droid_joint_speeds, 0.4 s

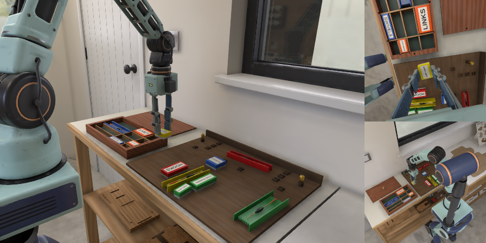R joints -26 24 -14 113 7 44 91, 459 108 108, 0 -1 -100, 99 12 0, 36. Torso joints 343. Base. Camera -46 -588 433, 61 72 -34, 76 -65 1

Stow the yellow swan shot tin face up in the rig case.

[-0.38, 0.05, 0.03, 0.00, 0.00, -0.05, 0.57, 0.81, 0.000, 0.000, 0.000, 0.000]
